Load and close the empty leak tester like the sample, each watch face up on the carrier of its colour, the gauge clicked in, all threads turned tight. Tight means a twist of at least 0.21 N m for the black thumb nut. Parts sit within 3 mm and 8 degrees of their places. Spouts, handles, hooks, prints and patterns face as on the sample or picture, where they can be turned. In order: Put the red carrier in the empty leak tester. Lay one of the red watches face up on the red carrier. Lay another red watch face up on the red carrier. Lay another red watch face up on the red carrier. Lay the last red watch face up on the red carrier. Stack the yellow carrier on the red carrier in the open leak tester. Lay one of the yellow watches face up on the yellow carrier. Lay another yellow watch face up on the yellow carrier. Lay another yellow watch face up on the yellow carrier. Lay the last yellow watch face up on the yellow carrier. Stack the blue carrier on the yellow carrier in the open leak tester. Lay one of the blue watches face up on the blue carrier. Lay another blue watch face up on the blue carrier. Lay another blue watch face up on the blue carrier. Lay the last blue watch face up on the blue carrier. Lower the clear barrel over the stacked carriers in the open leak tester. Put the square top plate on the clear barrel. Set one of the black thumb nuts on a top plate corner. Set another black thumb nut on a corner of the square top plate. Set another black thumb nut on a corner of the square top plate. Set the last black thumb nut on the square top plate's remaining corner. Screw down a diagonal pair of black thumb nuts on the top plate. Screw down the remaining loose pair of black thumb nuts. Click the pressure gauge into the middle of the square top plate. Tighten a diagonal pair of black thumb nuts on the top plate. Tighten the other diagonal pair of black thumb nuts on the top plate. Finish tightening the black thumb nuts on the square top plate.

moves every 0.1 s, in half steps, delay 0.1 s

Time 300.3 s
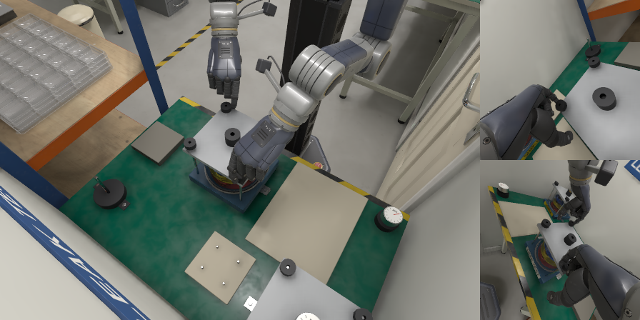C557 R493632385500600500501500400039t515509625i516584625m506544574r490540566l479539560e489611483 L503632331499600500581501558043t515491624i513409625m506457574r490460566l479461559e573613397

R481498487i498506500 L499498532i503511500
R474500495i498503500 L508500532i503513501
R473500506 L520500524i501515500
R475498511i500497500 L530500511i500514500
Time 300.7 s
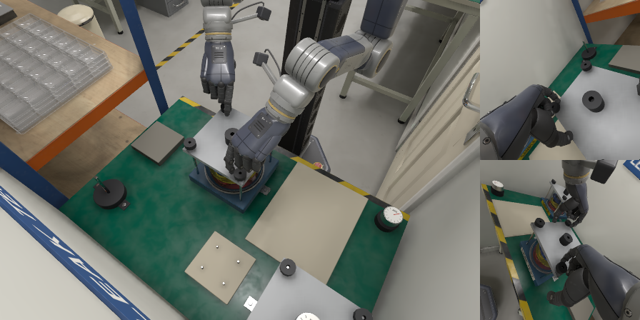C557 R489632382500600500500500400043t515509625i514592625m506544574r490540566l479539560e489612479 L503632336499600500582501557040t515491624i517414625m506457574r490460566l479461559e574614400

R479498517i500494501 L532500497i499507500
R487500520i501492501 L526500485i499499500
R498502525i501490501 L517498477i499493500
R512500527i502489501 L506498472i499491500
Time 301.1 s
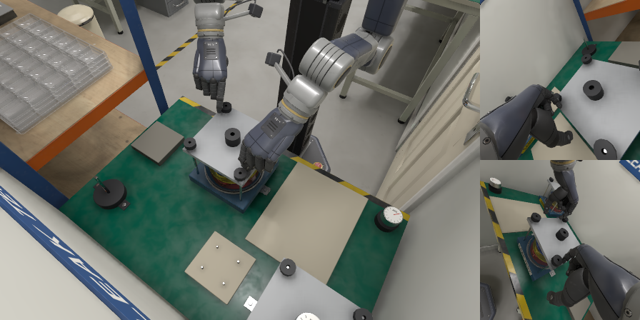C557 R485632385500600500500500400044t515509625i513592625m506544574r490540566l479539560e490612482 L509632335499600500582501558035t515490624i516424625m506457574r490460566l479461559e576614403

R524500524i503488501 L494498473i498489500
R537500514i504488501 L485500476i498486500
R546502501i504489500 L478500486i499484500
R554502487i505490500 L476502500i500484500
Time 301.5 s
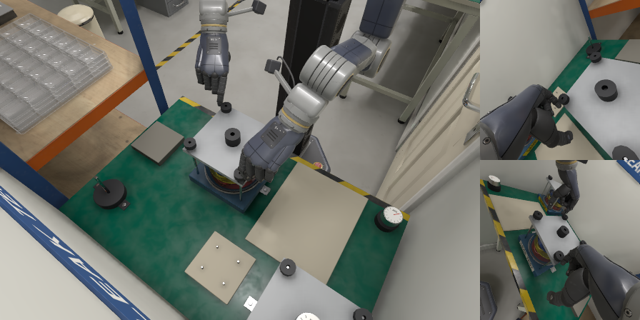C557 R486632389498600499496499400040t515509625i512585625m506544574r490540566l479539560e490610486 L507632329500600500581500558035t515490624i515424625m506457574r490460566l479461559e574613398

R554502478 L476502514500502500500i500481500
R543502471i504503501 L473502525i501477500
R503502473i500507501 L471502535i502477499
R482502486i498507500 L470502544i503477499
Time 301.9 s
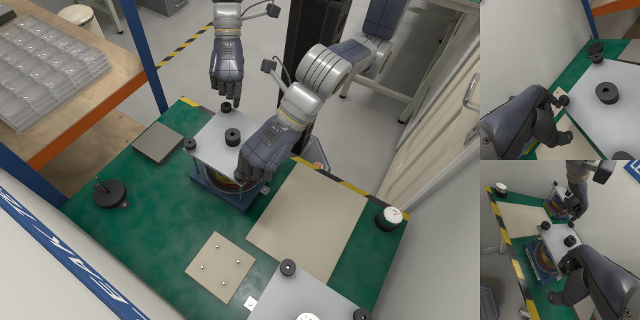C557 R495632384499600500500500400036t515509625i517577626m506544574r490540566l479539560e489612482 L507632330500600499580501560036t515490624i513422625m506457574r490460566l479461559e573613397

R469500497 L470502548i504479498
R465498504i499503500 L475500552i505480498
R466498513 L482500547
R465500520i499499500 L487500538i507488499
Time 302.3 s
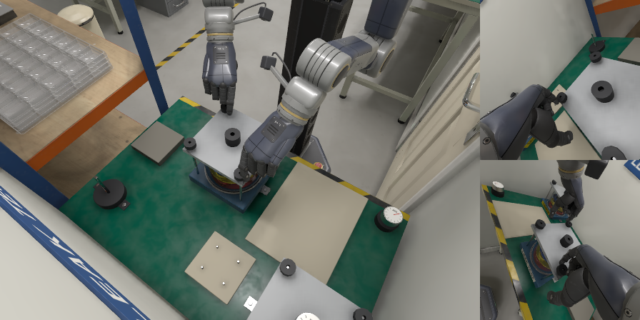C557 R490632381500600500501500400041t515509625i516586626m506544574r490540566l479539560e490612479 L509632333501600498577501563043t515491624i512409625m506457574r490460566l479461559e575614401

R471500526 L492500527i508494500
R479500532i498492500 L494500513i509499501
R497500531i500490500 L493498501i509502501
R516500527i501490500 L491498490i510504501
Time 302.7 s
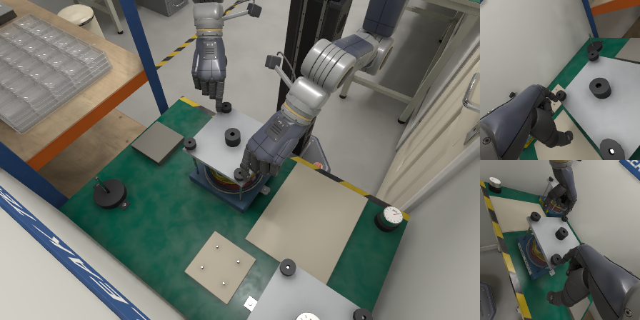C557 R484632386500600500500500400041t515509625i514587625m506544574r490540566l479539560e491611483 L510632333500600499579500561045t515491624i512405624m506457574r490460566l479461559e576614403

R528500517 L485500485i509504501
R534500508i502497500 L476500485i507503501
R533500495i502501501 L472502494i504499501
R528502486i501503501 L469504506i504494500
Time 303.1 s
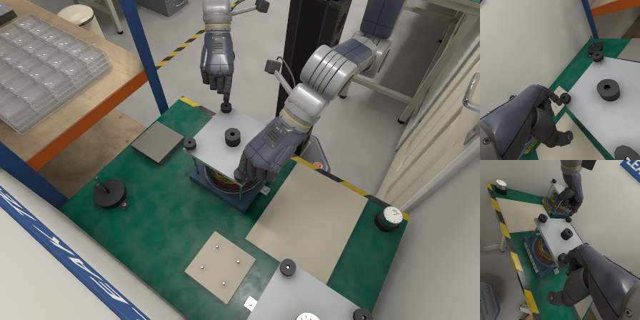C557 R490632389500600500500500400037t515509625i515578625m506544574r490540566l479539560e490610487 L508632329500600499581501559037t515491624i519421626m506457574r490460566l479461559e573613398

R518502479i500505501 L468504519i502490500
R506500476i500504500 L467504531i503486500
R492498479i500503500 L468504543i502482500
R481500487 L471504551i503480500
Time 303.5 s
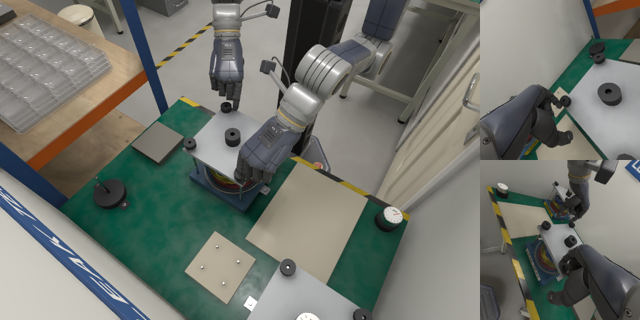C557 R495632384500600500500500400039t515509625i515583626m506544574r490540566l479539560e489612482 L507632329500600499580501561034t515490624i515425625m506457574r490460566l479461559e573613397

R473500497 L474504554i505480500
R467500505 L478504556i507482500
R463498510 L484502552i508486500
R457498514 L495502546i509491500
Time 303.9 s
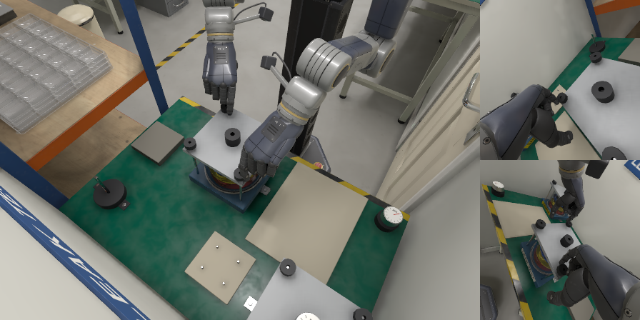C557 R490632381500600500501500400041t515509625i516587626m506544574r490540566l479539560e490612479 L509632333500600498577501563042t515490624i512409625m506457574r490460566l479461559e575614401

R463500525i498496499 L503502532i511498500
R477500538i499495499 L512502518i512505501
R491498531i499496500 L510500511i512510502
Ri500499500 Li511514503
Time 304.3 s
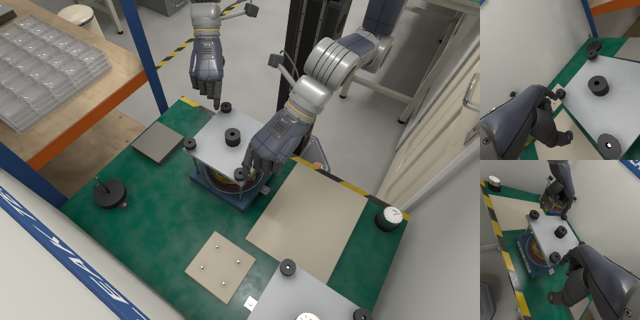C557 R483632387500600500500500400040t515509625i515584625m506544574r490540566l479539560e491611483 L512632334500600499579501561047t515491624i514400623m506457574r490460566l479461559e576614404

R503500503i500501500 Li508514502
L495502515i507516502
Li500507501
Li495501500
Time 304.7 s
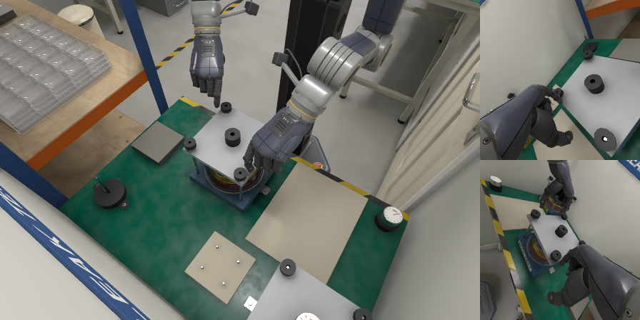C557 R483632387500600500500500400040t515509625i514584625m506544574r490540566l479539560e491611484 L512632336500600500581500558039t515491624i522417626m506457574r490460566l479461559e576614405

R500500500 L500500500i494498500
R501500498
R500500500 L500500500i498499500
hold
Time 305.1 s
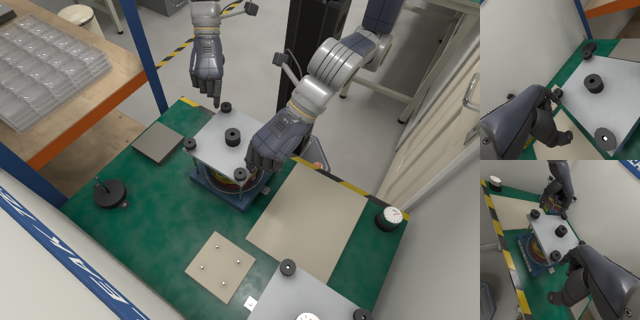C557 R483632387500600500500500400040t515509625i514584625m506544574r490540566l479539560e491611483 L512632335500600500582500558039t515490624i516416626m506457574r490460566l479461559e576614404

hold
R500486500 L500484500
R499474493 L503470503
R493472471 L521470527
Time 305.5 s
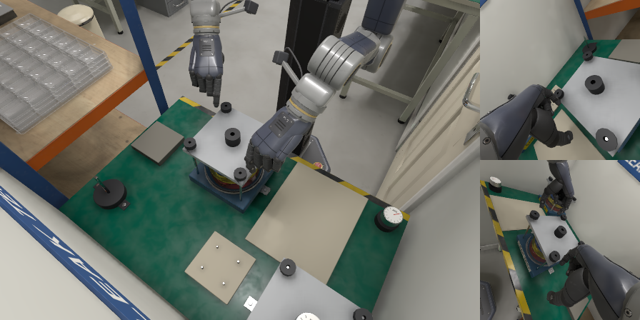C557 R483630387500600500500500400040t515509625i514584625m506544574r490540566l479539560e491611483 L512630335500600500582500557039t515490624i515416626m506457574r490460566l479461559e576614404

R487476446 L542480554
R484486427 L557490569
R484494418 L560498572
R483498416 L552508565
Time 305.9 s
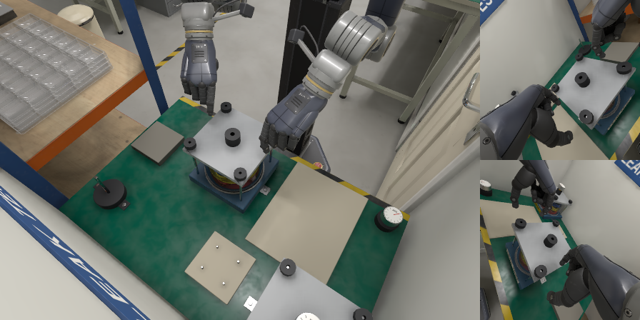C557 R480627373500600500500500400040t515509625i514584625m506544574r490540566l479539560e490614468 L521627347500600499582501558039t515490624i515416626m506457574r490460566l479461559e580613413

R481500419e498494420 L539518550
R485510434 L520524529e514482552
R492520455 L507524510
R494524478 L501516503
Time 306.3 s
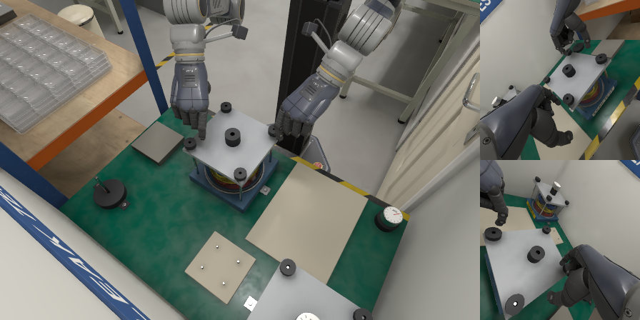C557 R477628357500600501500501400040t515509625i514584625m506544574r490540566l479539560e489613450 L528631355500600500582500558039t515490624i515416626m506457574r490460566l479461559e587609429

R495522496 L498506504
R485512500 L488498512
R471500496 L477496523
R467496494 L476498524
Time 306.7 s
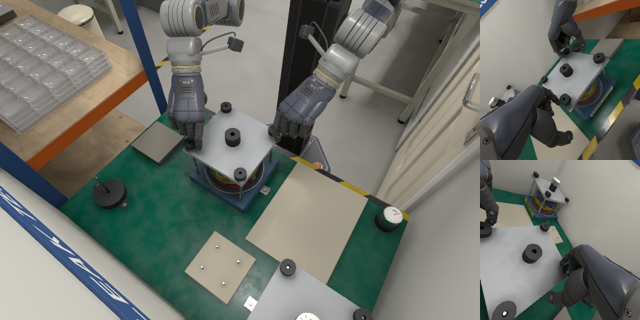C557 R474632355500600500500500400040t515509625i515584625m506544574r490540566l479539560e489612449 L526632357500600500582500558039t515490624i515416626m506457574r490460566l479461559e587608430

R469498497 L479498523
R469498506 L483498529i502503500
R469498515 L486498536
R477498523i499495501 L497498536i503509500
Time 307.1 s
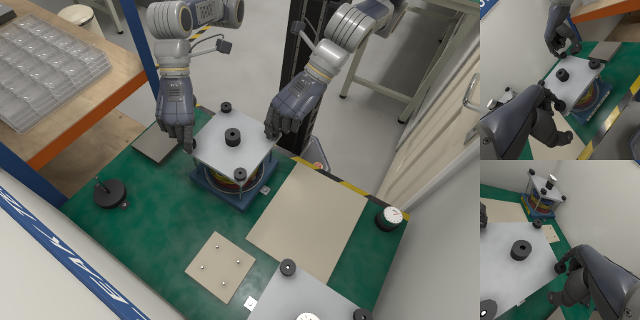C557 R468632353500600500501500400042t515509625i515589625m506544574r490540566l479539560e488612447 L523632360500600500581500558043t515490624i513408625m506457574r490460566l479461559e589608431

R489498526i499493501 L511500529i503511500
R503500528i500492501 L523500517i502512500
R515500526i501492500 L530500507i500511500
R526500520 L531500494i499509500
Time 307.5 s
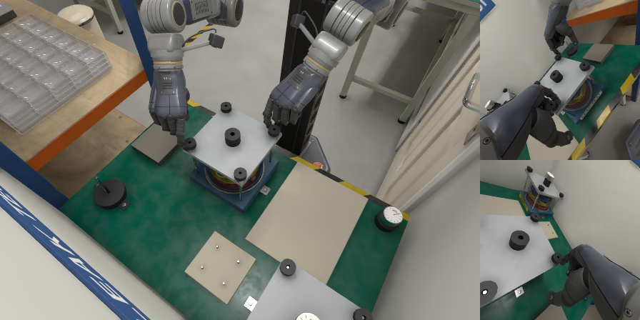C557 R465632358500600500500500400040t515509625i513585626m506544574r490540566l479539560e488612450 L524632366500600500582500557039t515491624i518416625m506457574r490460566l479461559e592605436

R532500512i502496500 L530500482
R535500500i503500500 L520500474i498500500
R532502488i502503500 L508500471i498497500
R523502477i502506500 L497502472i498494501
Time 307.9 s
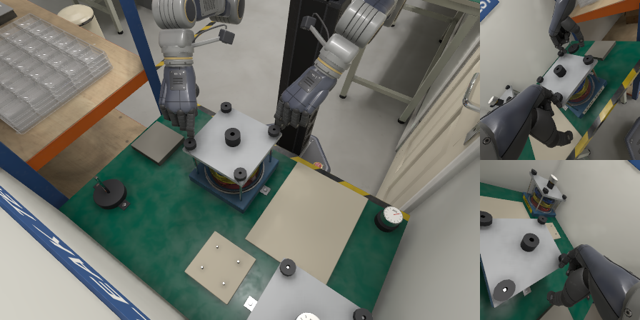C557 R471631360500600500500500400036t515509625i515576625m506544574r490540566l479539560e488613453 L529632363500600500582500557034t515490624i517426625m506457574r490460566l479461559e591605437

R512502473i501508501 L487502475i498491501
R500500476i500510501 L479502484i498488501
R487500479i499510500 L473502497i499486500
R477500488i499508499 L474502510i500488500
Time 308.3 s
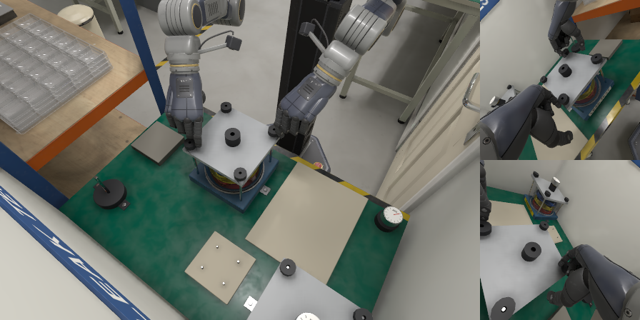C557 R473632355500600500500500400039t515509625i517583626m506544574r490540566l479539560e488612450 L527632358500600500582501558037t515490624i514420626m506457574r490460566l479461559e589608432

R473498497i498505499 L476500520i501492499
R473498506i498501500 L483498529
R476498514i498498500 L493498532i502501500
R485498520i499495500 L502498529i502505501
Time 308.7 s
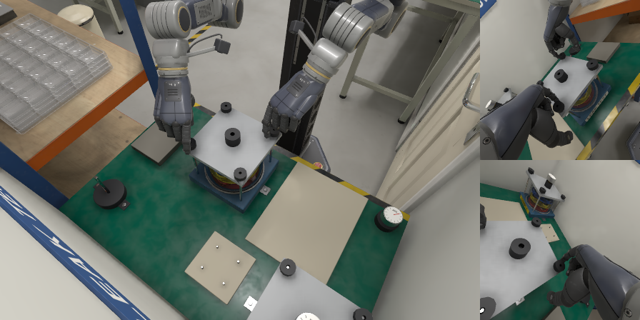C557 R467632354500600500500500400043t515509625i515591625m506544574r490540566l479539560e487612447 L522632361500600500582500558043t515491624i514407624m506457574r490460566l479461559e590608431

R493500521i500494500 L512500523i502507501
R503500523i501493500 L520500513i501509501
R513500525i501492501 L528500506i500511501
R525500522i502491501 L530500496i499513500
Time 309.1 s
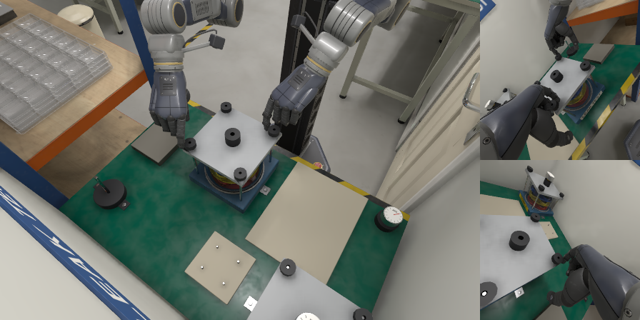C557 R465632358500600500499500400043t515509625i513590625m506544574r490540566l479539560e487612450 L524632365500600500582500557043t515491624i518407625m506457574r490460566l479461559e592605435

R534498513i503492501 L531500485i497513500
R539500500i504494500 L527502473i496510499
R537502486 L519502462i496504499
R527502475i502503500 L501502463i497498500
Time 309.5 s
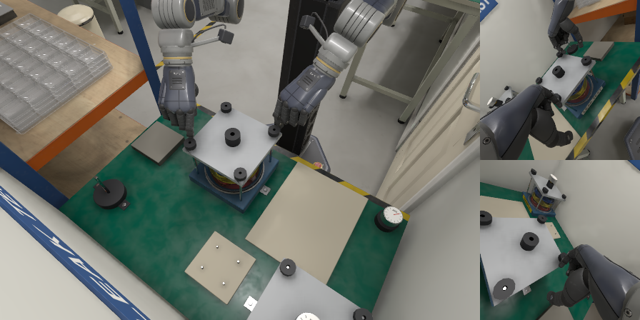C557 R471632361500600500499500400036t515509625i515577625m506544574r490540566l479539560e488613453 L528632363500600500582500557035t515491624i517425625m506457574r490460566l479461559e592604437

R512500473i500505501 L486502472i497495501
R497500477i500506501 L478500486i498492501
R488500484i499505500 L476500500i499491500
R479498493i499505500 L477500512i500493500
